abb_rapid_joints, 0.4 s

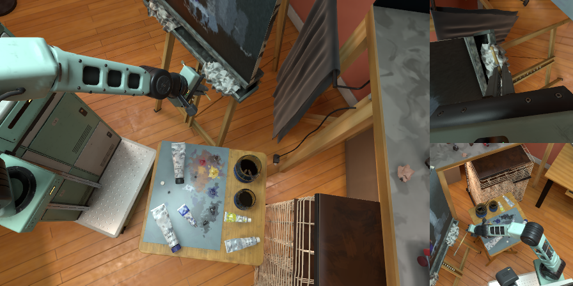R joints -46 31 7 108 140 -1 116, 604 375 958, 37 54 -75, -29 -70 -65, 5. Torso joints 625. Camera 758 9 1617, -8 30 -95, 93 36 4
MoveAbsJ [-45.8,30.8,7.1,107.7,140.0,-0.9,116.0], vmax, fine, tool0;
g_MoveTo 4.7;
Set_torso [624.8];

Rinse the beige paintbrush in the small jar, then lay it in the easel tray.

MoveAbsJ [-37.2,39.7,25.5,102.2,138.0,4.2,115.7], vmax, fine, tool0;
g_MoveTo 0.0;
